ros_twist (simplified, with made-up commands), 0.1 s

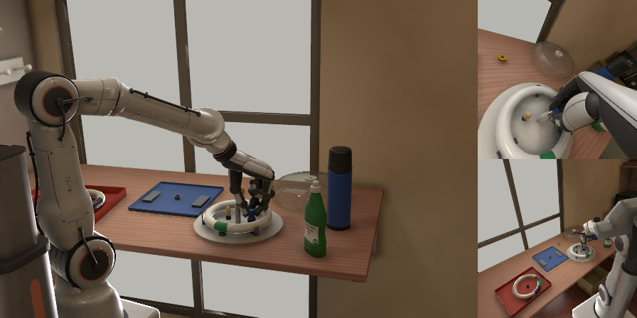R 517 -192 822, 0 2 -100, 79 -61 -1, 5, tips 17 53 176, 33 76 177, 9 83 179, -14 60 79, -31 60 72. Base. Camera -749 -806 1433, 85 43 -31, 44 -90 -3

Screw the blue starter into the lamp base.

twist: {linear: {x: 0.000, y: 0.000, z: 0.000}, angular: {x: 0.00, y: 0.00, z: 0.00}}
gripper: {position: 0.008}
thumb: {thumb_x: 0.001, thumb_y: -0.010, thumb_z: 0.002}
index: {index_x: 0.001, index_y: 0.012, index_z: -0.003}
middle: {middle_x: -0.002, middle_y: 0.014, middle_z: -0.003}
ring: {ring_x: 0.000, ring_y: 0.000, ring_z: 0.000}
little: {little_x: 0.000, little_y: 0.000, little_z: 0.000}
cmd_vel: {linear: {x: 0.000, y: 0.000}, angular: {z: 0.00}}
